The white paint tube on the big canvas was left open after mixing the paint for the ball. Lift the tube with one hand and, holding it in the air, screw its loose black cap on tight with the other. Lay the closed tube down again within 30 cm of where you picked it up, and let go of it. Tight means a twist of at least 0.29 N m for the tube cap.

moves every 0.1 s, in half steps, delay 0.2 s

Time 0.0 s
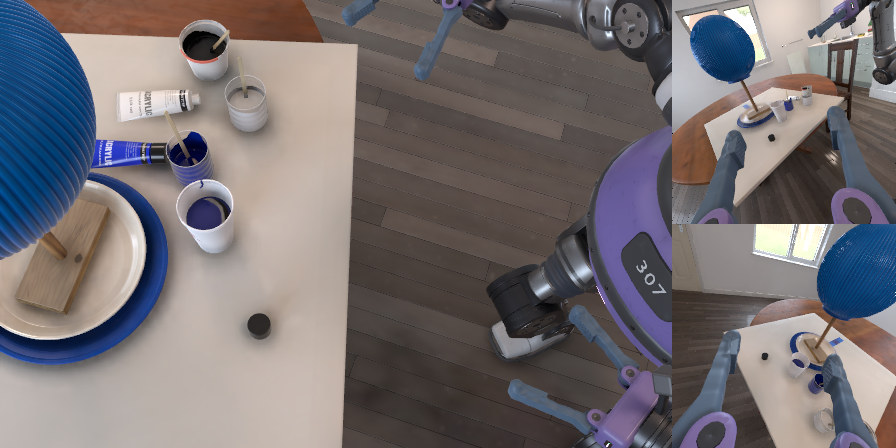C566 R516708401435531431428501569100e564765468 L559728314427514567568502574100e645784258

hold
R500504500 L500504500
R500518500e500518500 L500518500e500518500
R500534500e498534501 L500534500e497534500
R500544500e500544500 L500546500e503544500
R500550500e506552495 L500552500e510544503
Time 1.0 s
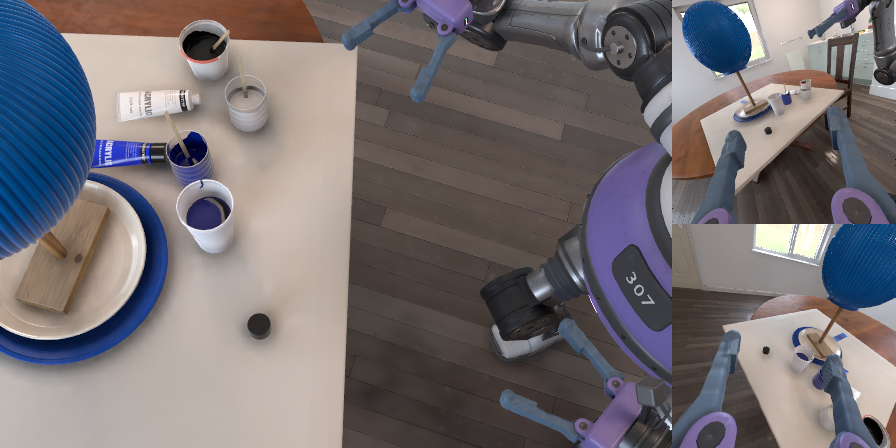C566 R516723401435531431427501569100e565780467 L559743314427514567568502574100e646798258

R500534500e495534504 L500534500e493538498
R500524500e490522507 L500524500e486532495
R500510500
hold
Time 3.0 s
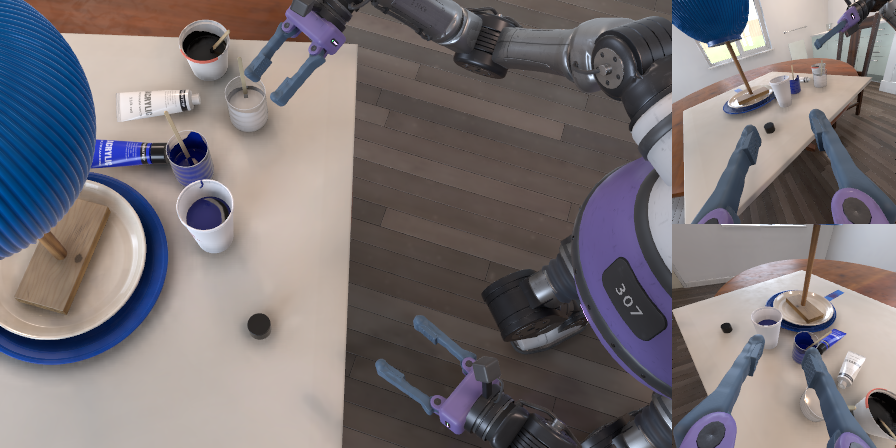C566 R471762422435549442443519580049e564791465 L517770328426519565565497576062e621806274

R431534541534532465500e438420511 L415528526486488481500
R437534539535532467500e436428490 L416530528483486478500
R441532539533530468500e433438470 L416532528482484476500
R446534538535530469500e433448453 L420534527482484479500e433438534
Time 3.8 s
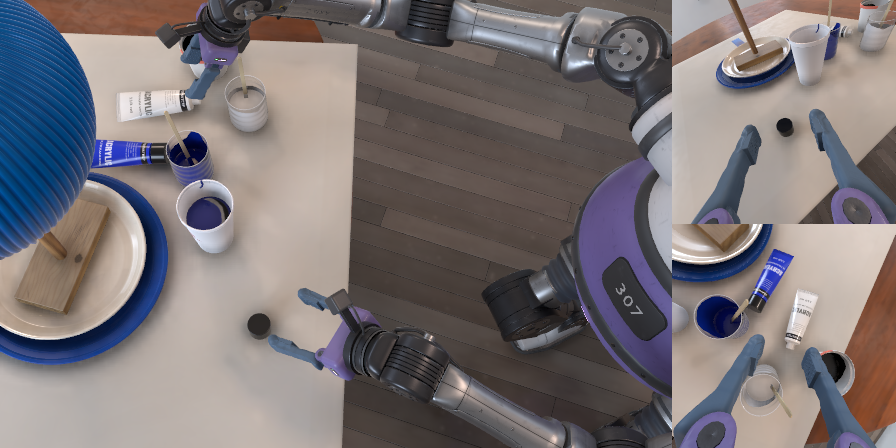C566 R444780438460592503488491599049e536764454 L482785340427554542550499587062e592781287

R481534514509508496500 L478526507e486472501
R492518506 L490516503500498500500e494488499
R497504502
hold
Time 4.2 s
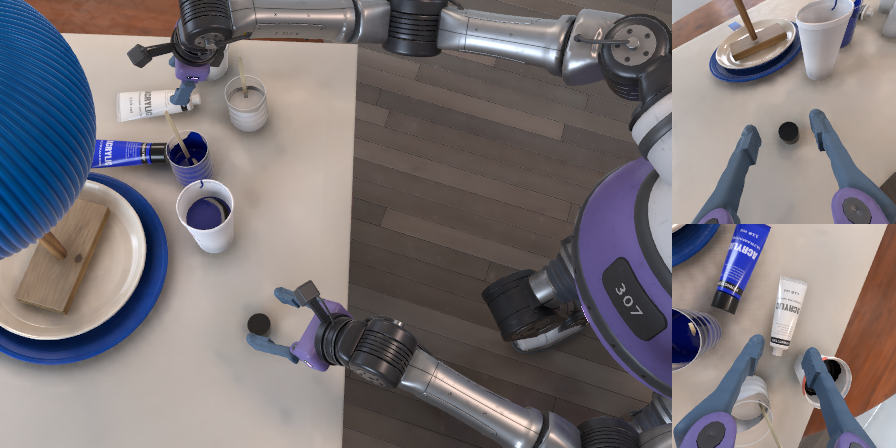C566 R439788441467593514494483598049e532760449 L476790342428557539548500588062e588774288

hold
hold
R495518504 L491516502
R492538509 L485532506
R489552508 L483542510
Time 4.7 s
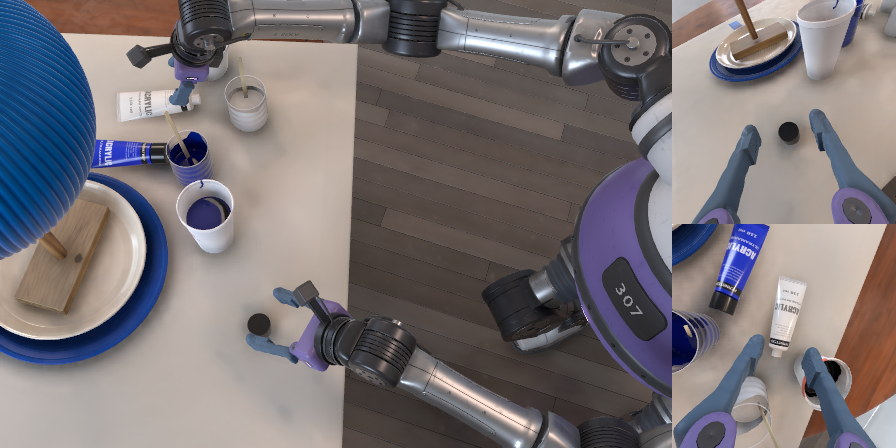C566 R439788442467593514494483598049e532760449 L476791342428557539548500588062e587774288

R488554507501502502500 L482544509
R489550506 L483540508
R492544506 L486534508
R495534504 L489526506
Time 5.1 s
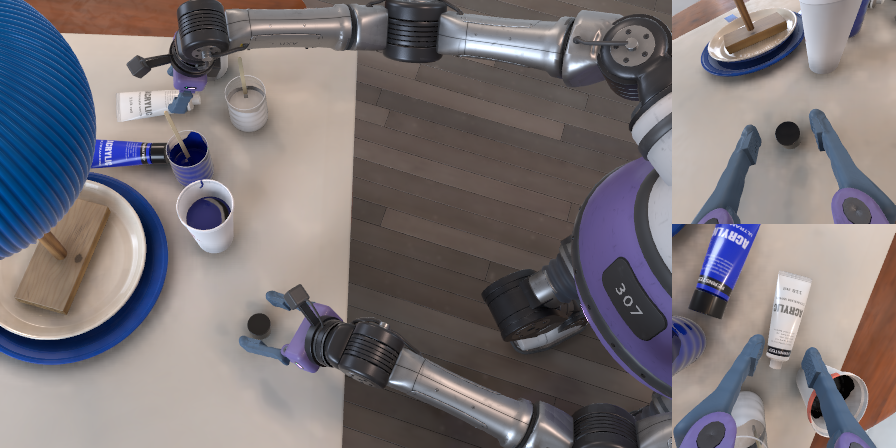C566 R436799443466593515495482598049e533763447 L472800344428557539548500588062e586773294

R497524500 L492520503
R499512498
L500502500
L500500500
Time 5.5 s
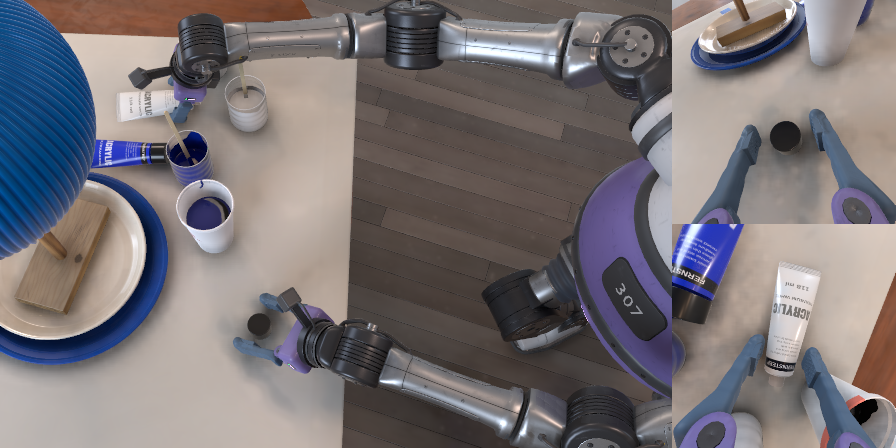C566 R435806444466593515495482598049e533765446 L470806345428557539548500588062e586772298

R501500502500500500487 L500502500499500498463
hold
R498500501
hold
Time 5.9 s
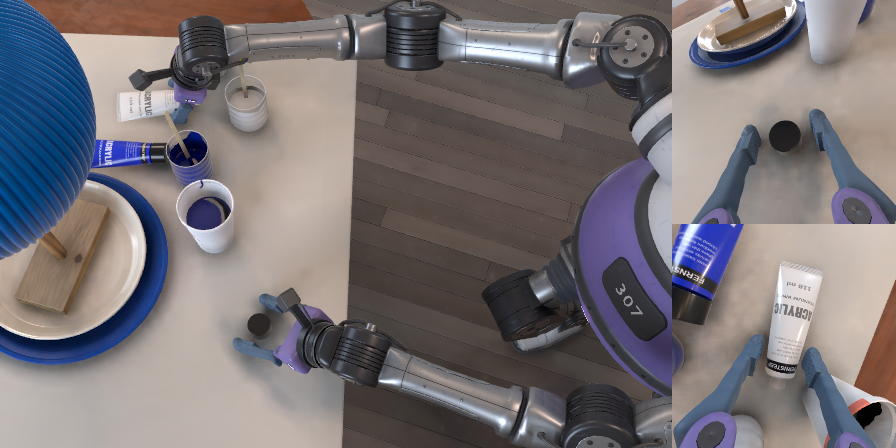C566 R435806444466593515495482598045e533765447 L470806345428558539548500588050e586772298

hold
R500500500500500500496
hold
L498500501501500502490
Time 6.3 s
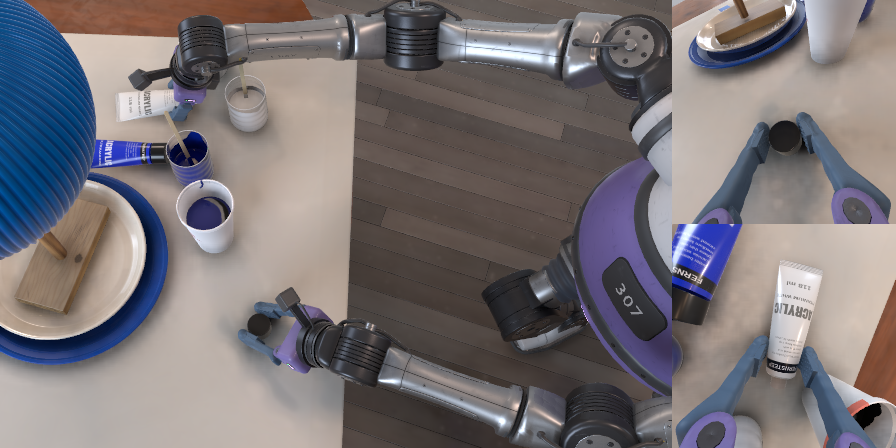C566 R435806444466593515495482598038e533764446 L470806345428558539548500588032e586772298

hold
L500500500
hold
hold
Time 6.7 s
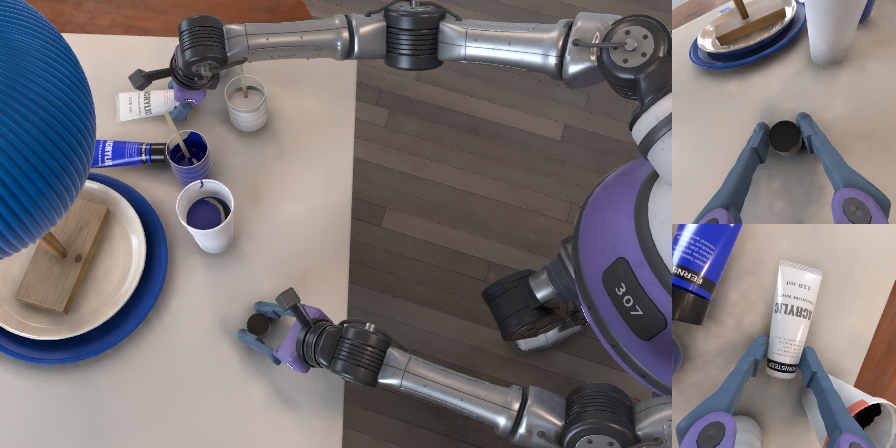C566 R435806444466593515495482598038e533764446 L470806345428557539548500588032e586772298

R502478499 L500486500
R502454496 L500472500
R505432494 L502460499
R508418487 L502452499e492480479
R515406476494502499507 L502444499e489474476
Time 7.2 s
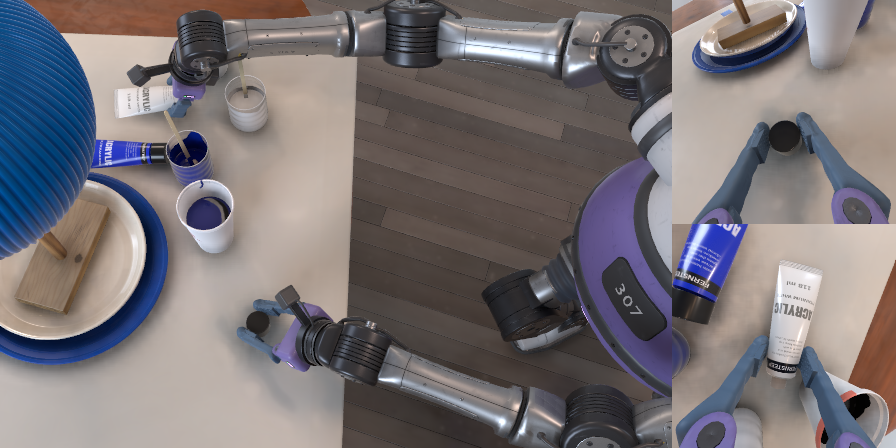C566 R436799443466593515495482598039e532762447 L470801345428557539548500588032e585771297

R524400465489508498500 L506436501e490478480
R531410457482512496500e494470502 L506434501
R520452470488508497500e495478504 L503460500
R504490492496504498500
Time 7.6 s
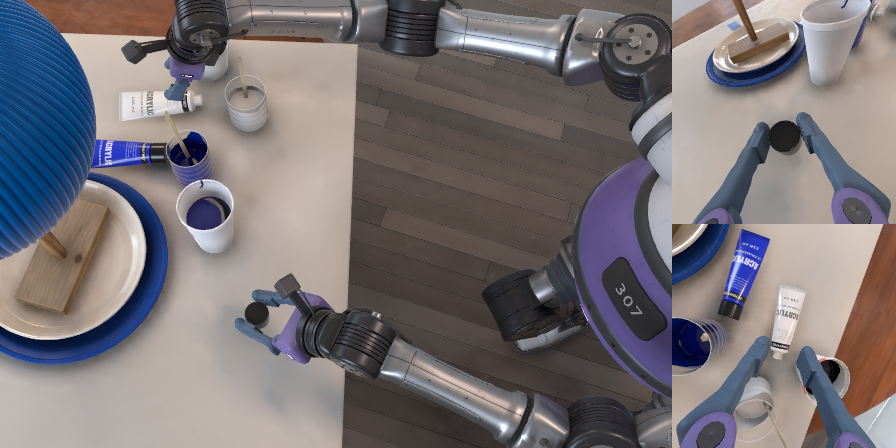C566 R440779437467594511499488599036e531755448 L471788345428557539548500588032e583766292

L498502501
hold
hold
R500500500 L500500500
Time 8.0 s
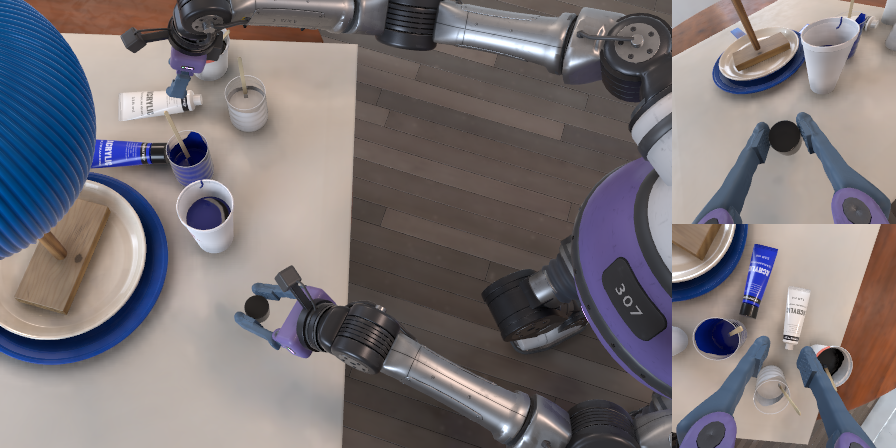C566 R441775435469595508502492600036e530754448 L471785345428557539548500588032e583765292

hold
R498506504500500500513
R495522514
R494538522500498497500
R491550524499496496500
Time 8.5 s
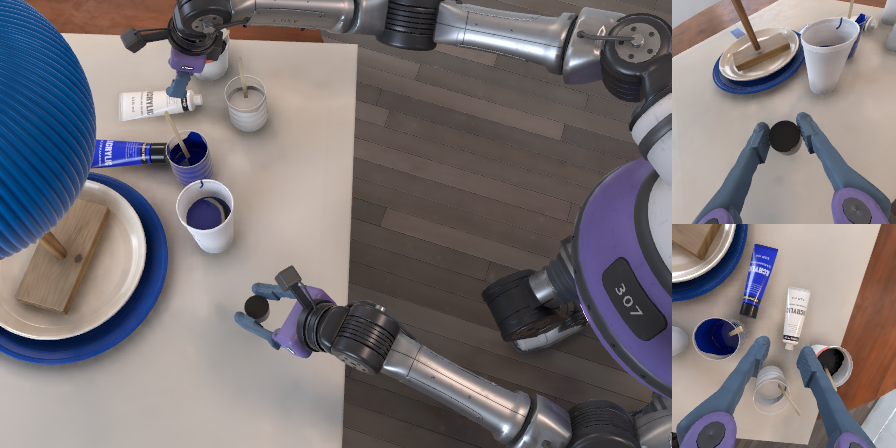C566 R441776436469595508502492600036e531755448 L471785345428557539548500588032e583765292

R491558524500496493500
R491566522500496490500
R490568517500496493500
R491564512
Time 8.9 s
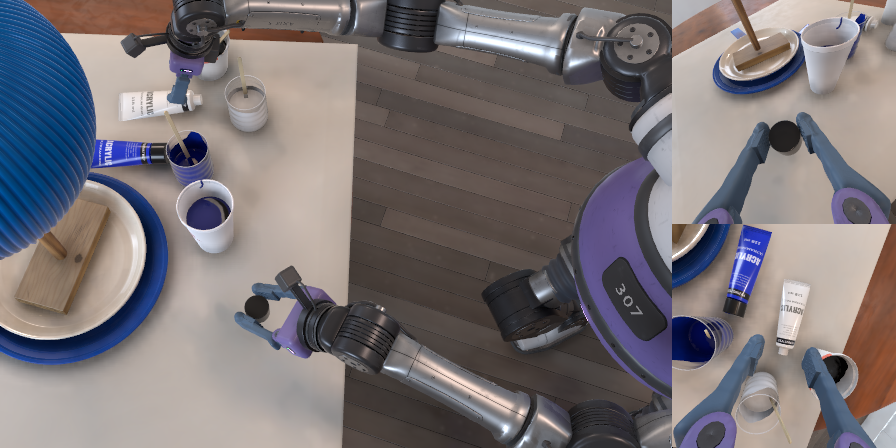C566 R439788441473596507499493600049e530756447 L471785345428557539548500588032e583765292

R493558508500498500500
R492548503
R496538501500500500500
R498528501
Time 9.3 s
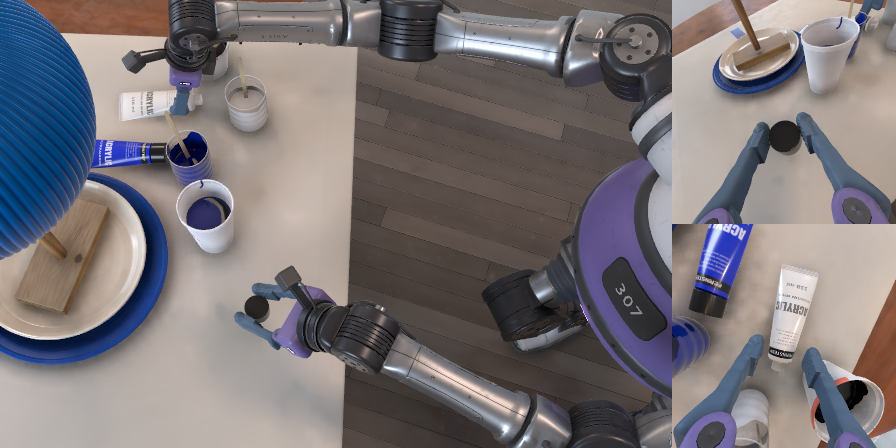C566 R437802443475597506497493600049e530759445 L471785345428557539548500588032e583765292

R498520501
hold
hold
R500500500500500500486
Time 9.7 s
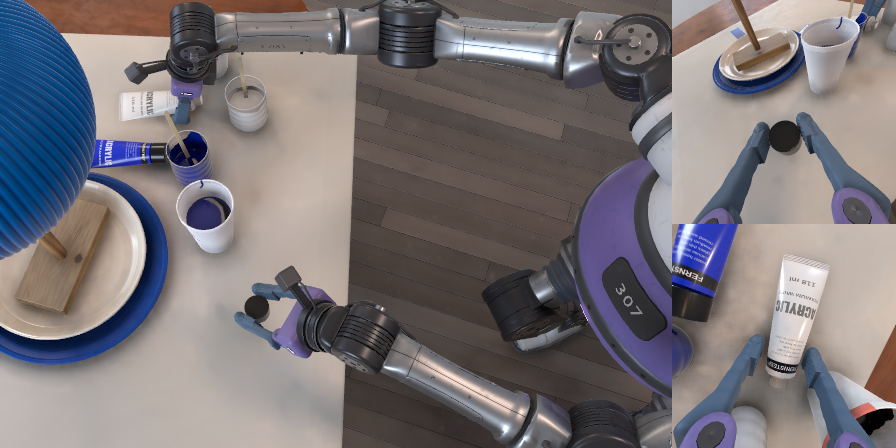C566 R437807443475597506497493600049e530760444 L471785345428557539548500588032e583765292

hold
hold
hold
hold
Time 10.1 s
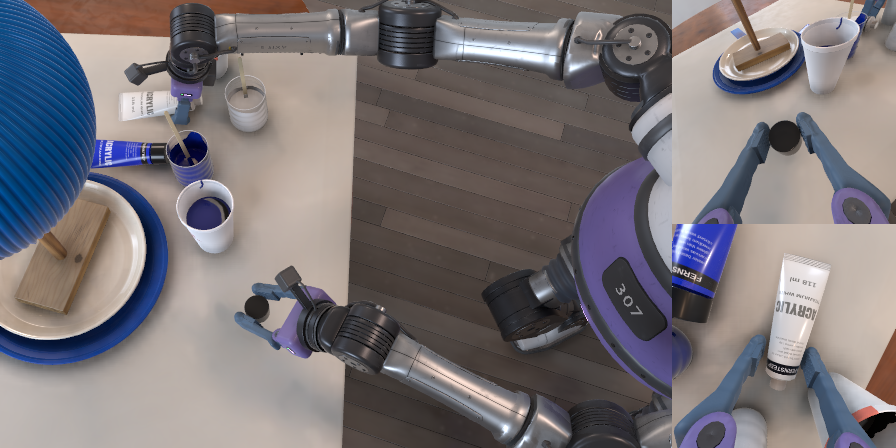C566 R437807444475597506497493600038e530760444 L471785345428557539548500588032e583765292

R500500500500500500496
hold
hold
R500478500 L503492500
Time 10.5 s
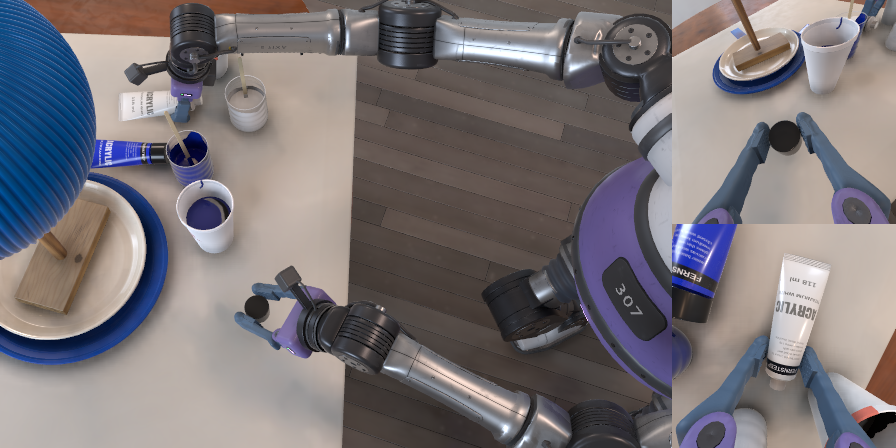C566 R437807444475597506497493600037e530760444 L471785345428557539548500588032e583765292

R500454497 L506484501
R504434495 L511476502
R507420492 L514472502501502502500
R512406483497502500500e495476504 L516470505501506504500
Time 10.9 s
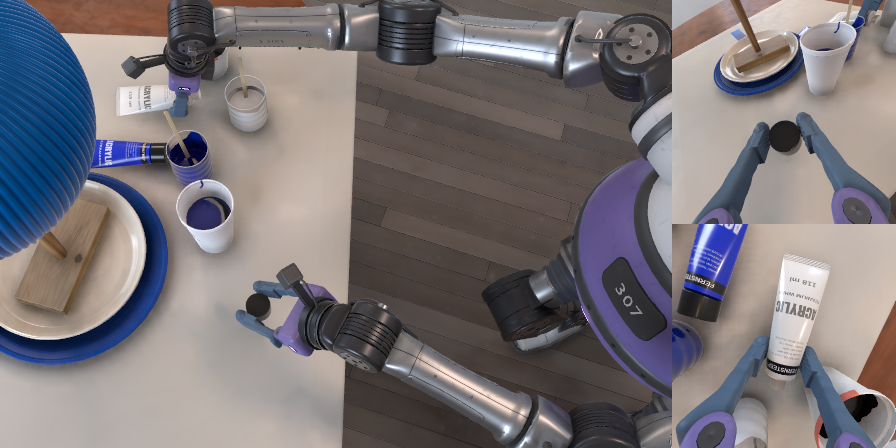C566 R437799443475597506497493600037e530757445 L472782346428557539548500588032e583765290

R519398471493506500500 L520466507502510506500
R527398460486512501500 L525460507500512507500
R533404451477518499500 L526456508502514509500
R541414437468526497500 L528452511504518512500
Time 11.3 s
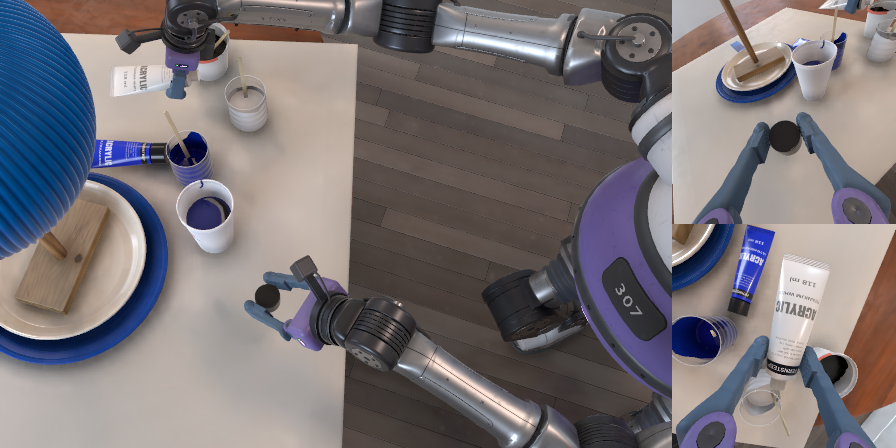C566 R441777437475597502502499600037e529752447 L477774347428554544553502585032e584766285

R547422425459532495500e504494512 L532450513504522515500
R554436418451538491500e510496527 L534448512503522518500
R559446411448542487500e517498537 L534448515504522519500
R561460408444542482500e519508536 L532448516505524521500
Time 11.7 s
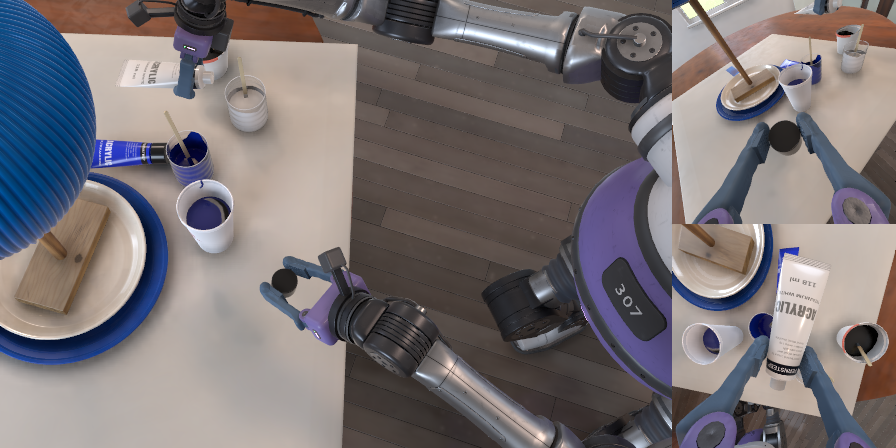C566 R451759421475595479526527593037e530750450 L484763349430545556565507576032e586767279

R561470405443540477500e522520533 L534448515505524521500
R563480404443538473500e519528526 L533450518507524522500
R566488401445538469500e520544517 L532452519506524525500
R566496401447534465500 L528458517505520524500
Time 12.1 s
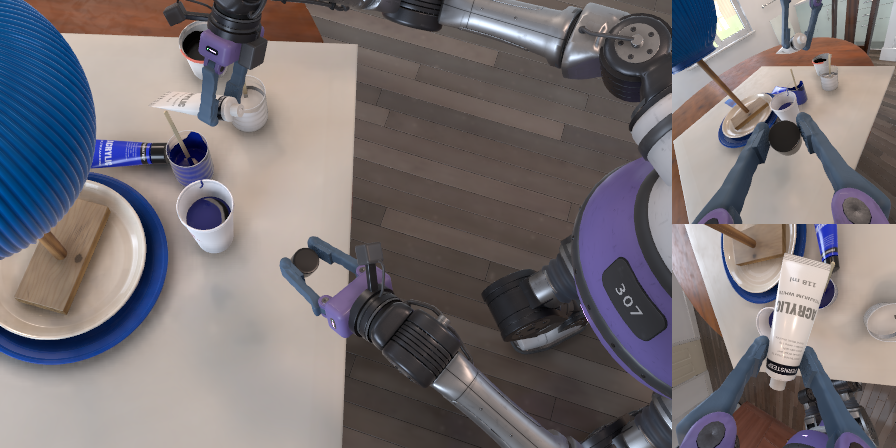C566 R465752400478583450557553563037e535754457 L491752353436531570576516563032e588769275

R565504400449528465500 L524462519505518521500
R561510405456522468500 L518468521505518521500
R558516414465518473500 L515476524506516518500
R551522427476512481500 L508488524506512515500
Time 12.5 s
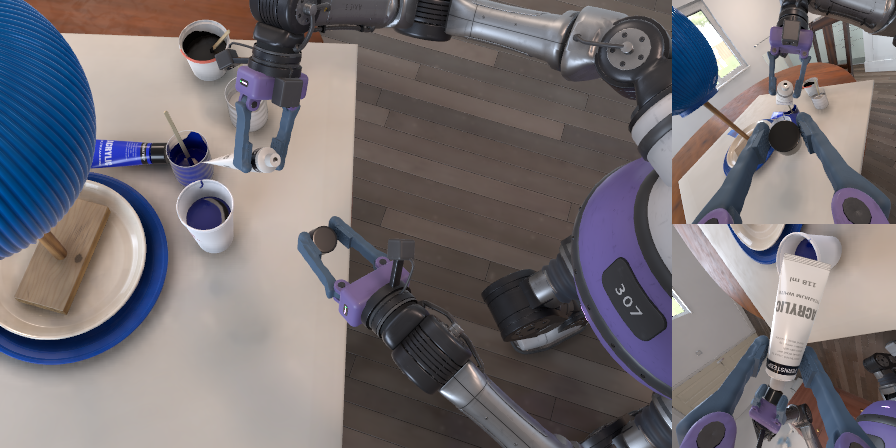C566 R479752379482566427581552527037e539765458 L497743358443518580581527552032e589771276

R539522441486506488500e509534486 L501498524504508512500
R526520458494502495500e505526484 L495506521502504506500
R518516474 L491512514
R510508487 L491514512
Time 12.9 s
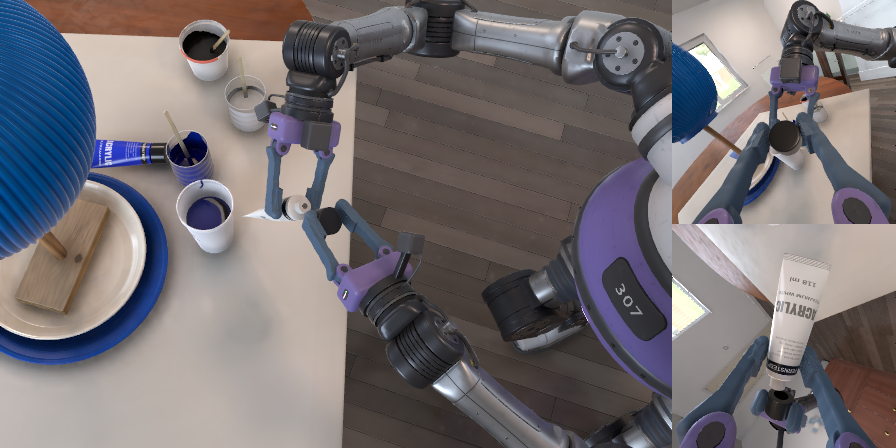C566 R488757366483558420587547516037e542773456 L498742363447510584582533547032e589773280

L493510508498500501500
hold
L500502500500500500500
hold
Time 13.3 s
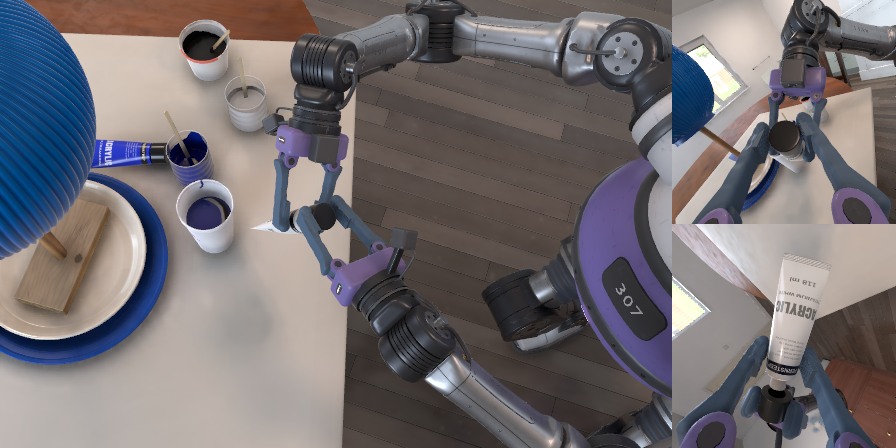C566 R489758364483558420587547516037e542774456 L496744364447510584582533547032e588773282

R500500500 L500500500
hold
hold
hold
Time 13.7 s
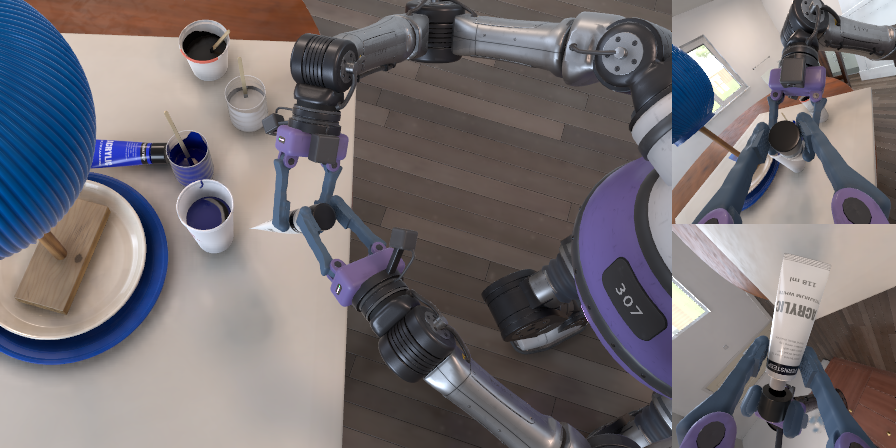C566 R489758364483558420587547516037e542774456 L496744364447510584582533547032e588773282

L498502501
L494502502
L494504502
L497504502
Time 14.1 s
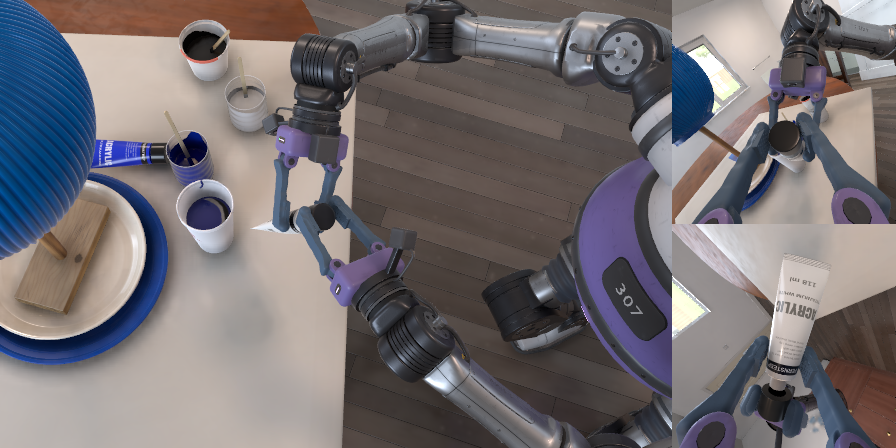C566 R489758364483558420587547516037e542774456 L495744365447510584582533547032e588773282

L497506502
L497508502
R500500500499500498500 L495508504
L494508502
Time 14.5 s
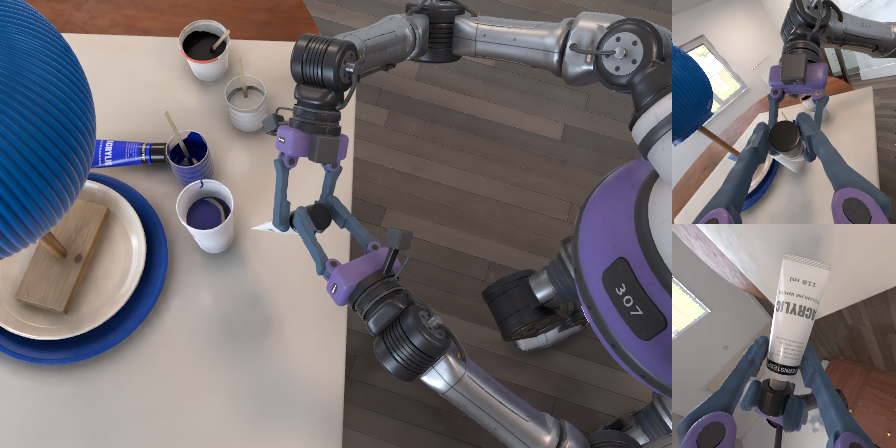C566 R489758364483558420587547516037e542774456 L495746365447510584582533547032e588773283

L496508501
L496506501
hold
hold
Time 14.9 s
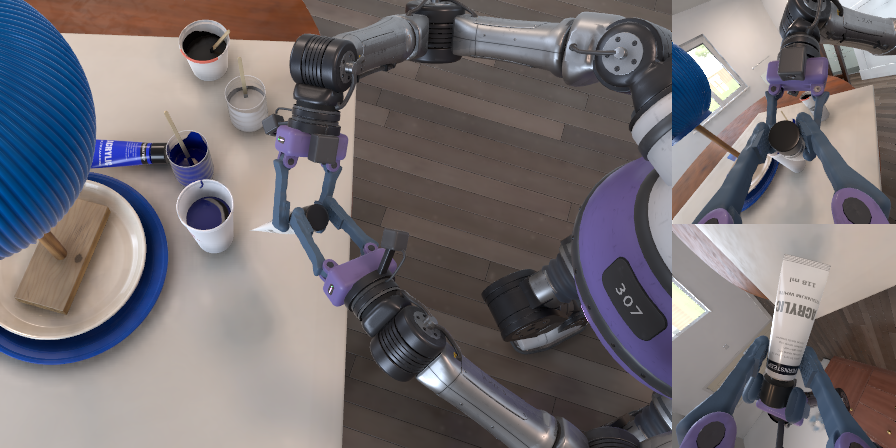C566 R489758364484558420587546516037e542774456 L493747365447510584582533547032e588773284

L500500500
hold
hold
L500500500500500500522
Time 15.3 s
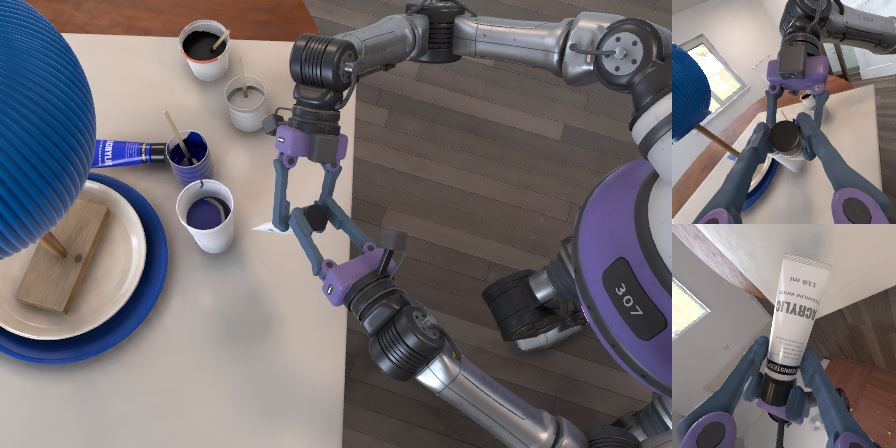C566 R489758364484558420587546516037e542774456 L493747365447510584582533547032e588773284

hold
hold
hold
R500498500501500502500 L501502502491496492500
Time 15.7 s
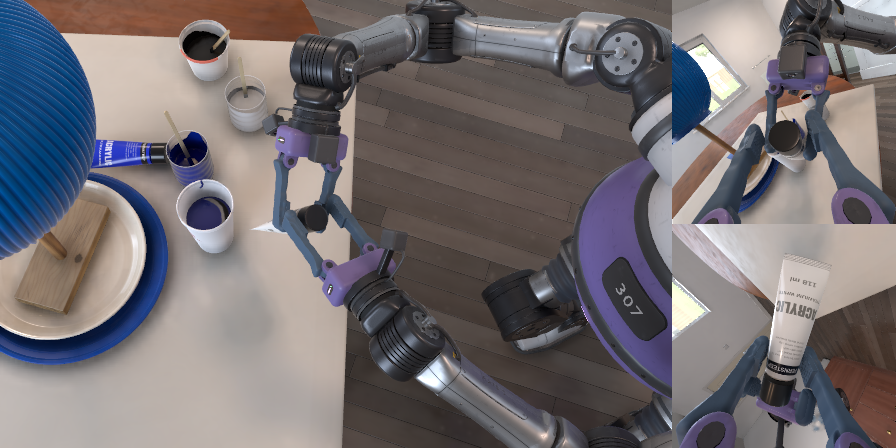C566 R489758364484558420587546516037e542774456 L493748365447510584582533547054e588773284

R500498503505502504500 L502504499473488477500
R498498504508504504500 L504504495470478460500e477432479
R498498504509504506500 L502504493486468441500
R498498504510504507500 L501506494505458429500
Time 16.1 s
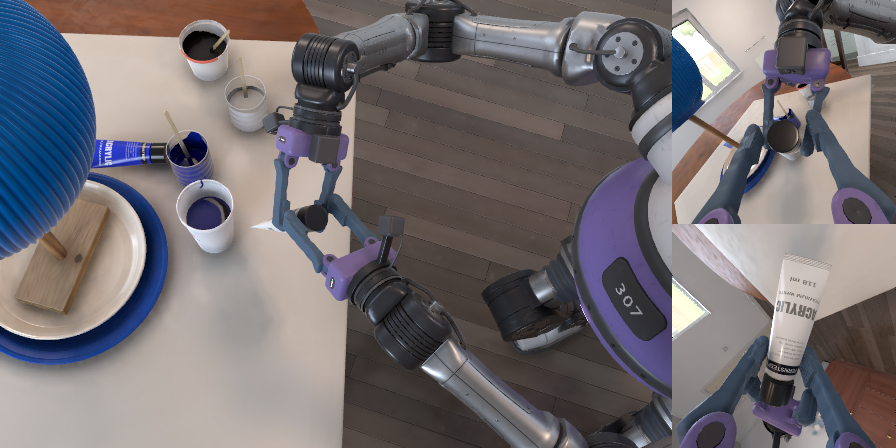C566 R489758364481560422587547516037e541773456 L494748365443531576582526550054e585764281

R498498504512504506500 L501504494516452428500
R498498504512504506500 L502504496526450434500
R500498503512504506500 L500504497529448439500
R499498506513506508500 L500502497534446442500
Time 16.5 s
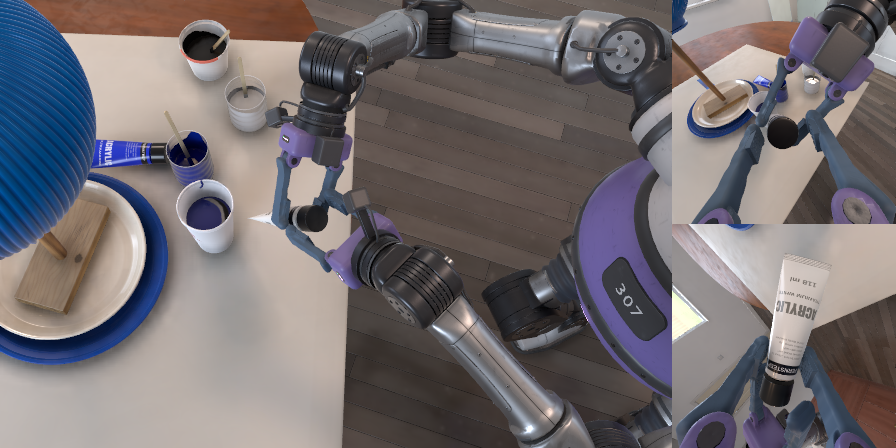C566 R489757365476565428585550518037e540770456 L494749364443555561561480576054e581755285

R499496506512506509500 L502500499538444444500
R500496503510504507500 L502502499543444448500e497494510
R500498503511504504500 L500500500547446453500
R498498504508504504500 L499500498551448455500e501510502
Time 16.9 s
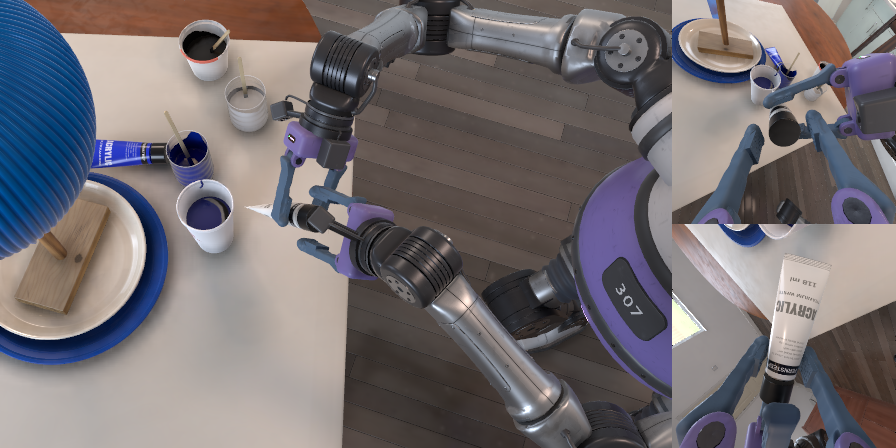C566 R489757366469570436582553519037e538767455 L494750363444563554510440580054e580752289

R500498503508502504500 L501502502551448455500e501504494
R500498503506502505500 L500502500545454459500
R500498500505502504500 L498500501535464467500
R498500501504502502500 L500500503523476478500
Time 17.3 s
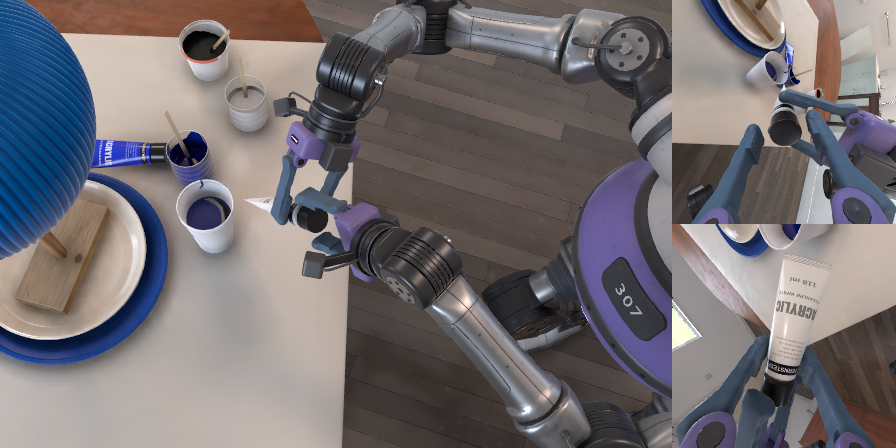C566 R488757367466573441581555520037e537766455 L494750363443561555460421547054e580754289

hold
L500500500502498499500
hold
hold
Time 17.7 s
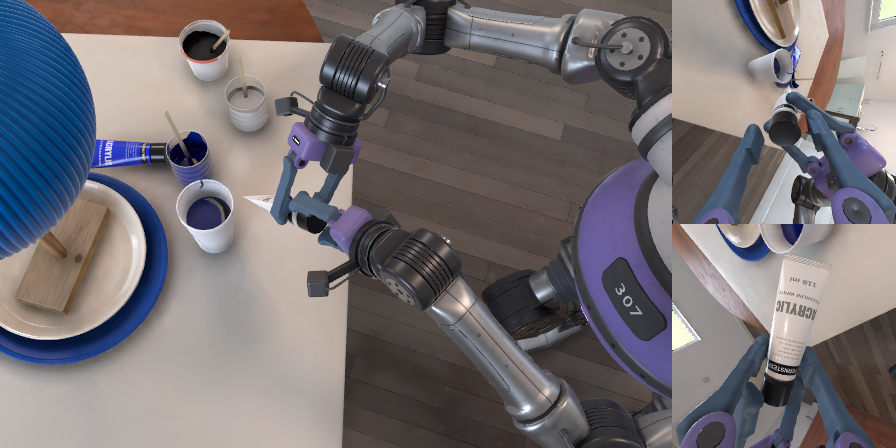C566 R488757367464574442581555521037e537766454 L494750363443561555448421534054e580755290

hold
L499498498508490491500e501494494
L498498497517482482500e500486487
L498498497520478480500
L499500498518480481500
L501500502512488489500
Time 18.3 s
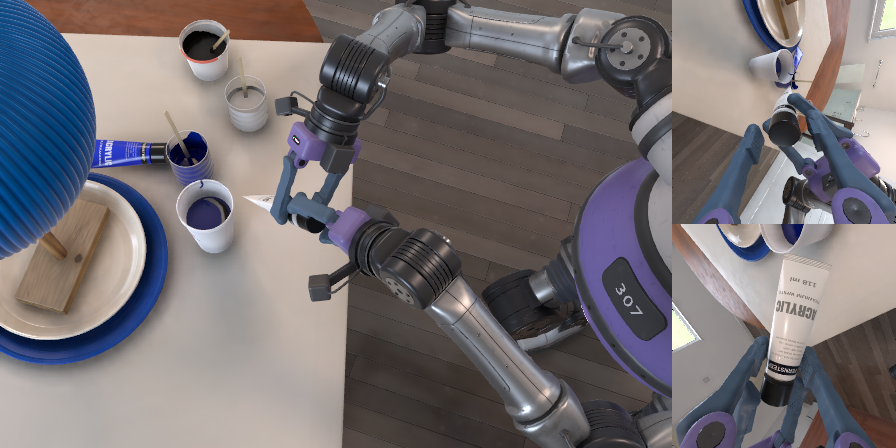C566 R488757367464573442581555521037e537765455 L494749363444561555439424522054e580753288

hold
hold
R502498499500500500490 L500500500500500500460
L500500500500500500460
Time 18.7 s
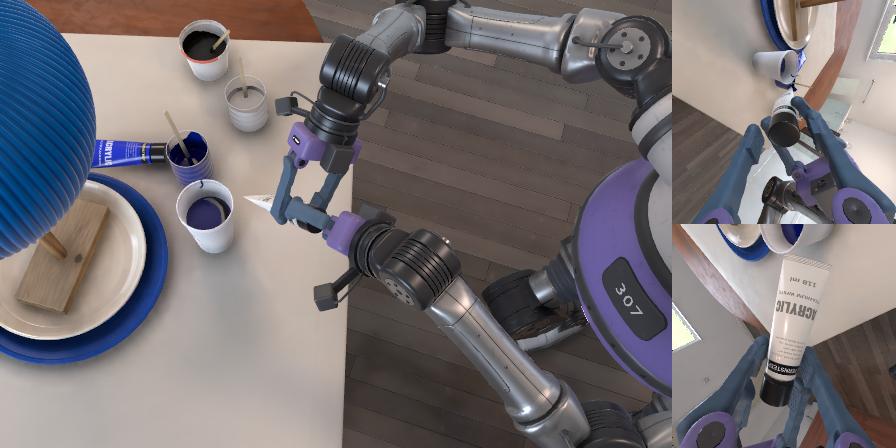C566 R488757367464574442581555521037e537765455 L494749363444561555432427512054e580754289

R500500500 L500500500500500500460
hold
L500500500500500500462
hold
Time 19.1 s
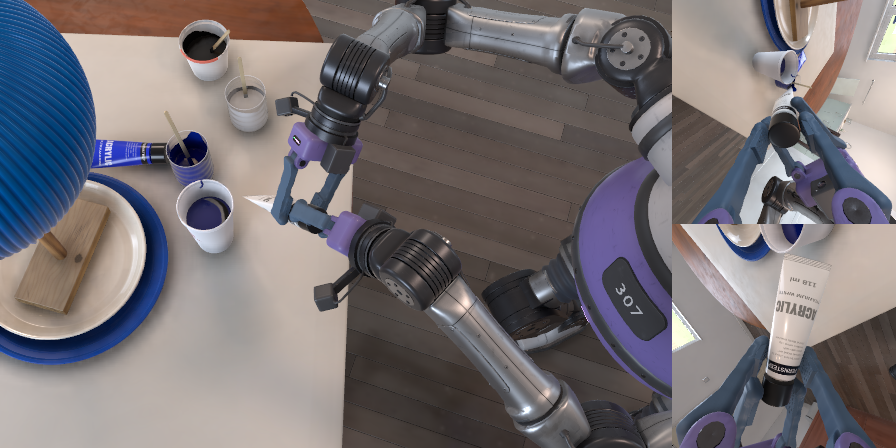C566 R488757367464574442581555521037e537765455 L494750363444561555432427511033e580754289

L500500500497502502500
L500500500485516516500
L500500500470534530500
L500502500453550545500
L500500500445560556500
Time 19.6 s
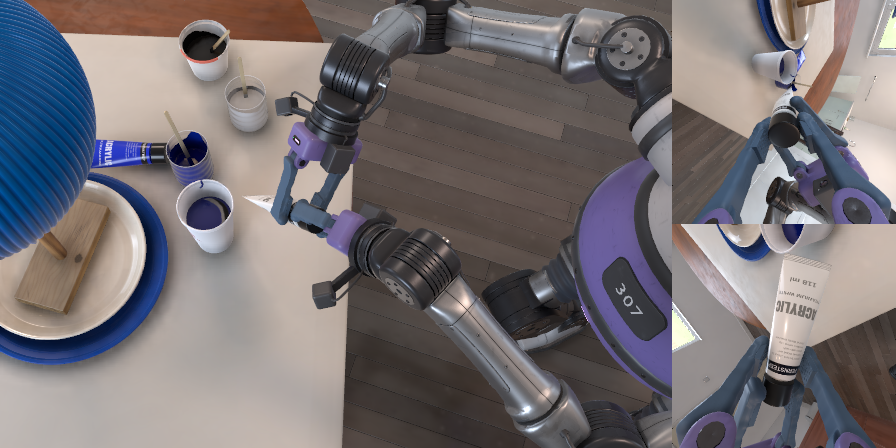C566 R488757367464573442580556521037e537765455 L494750363444561555440423524033e580752288

L498500501441564561500
L498500501439566562500
L500500500439566562500
L500500500438566561500
